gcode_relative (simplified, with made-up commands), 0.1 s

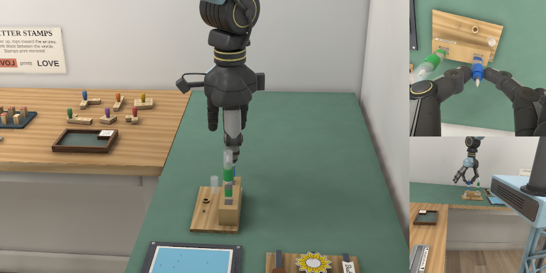R 695 152 128, 0 0 -100, 4 100 0, 15, tips 0 -21 175, 30 107 170, 0 18 178, -30 107 170. Camera 572 -835 630, 7 90 -43, 100 -9 -3

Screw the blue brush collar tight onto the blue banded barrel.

G91 G1 X0.0 Y0.7 Z0.8 A0.1 B0.0 C-11.1 S0.2
M100 (index) 0.0 -2.7 1.5
M100 (ring) 0.0 -3.0 1.7
